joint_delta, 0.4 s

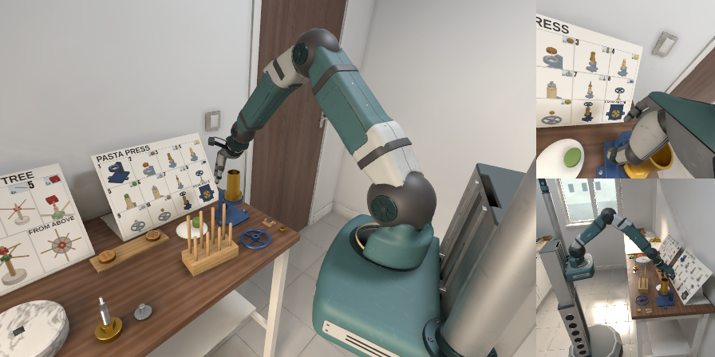R joints 24 43 96 6 32, 653 -233 1047, 17 27 -95, 65 -75 -10, 35, tips 15 13 124, 15 81 125, 6 43 74. Torso joints 792. Base. Camera 78 519 1528, 39 -80 -45, -88 -47 8

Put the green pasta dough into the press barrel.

R459590481417405500t500500500i500500500m500500500 B500500500
